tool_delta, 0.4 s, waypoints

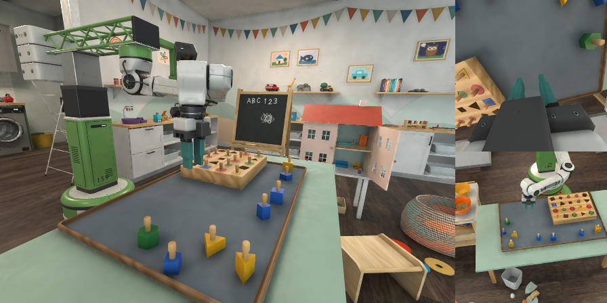R -90 168 543, 0 100 1, -57 1 -82, 32. Base. Camera 1050, 1 24 97, 100 -3 0

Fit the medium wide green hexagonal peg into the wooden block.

R531658505500500491500
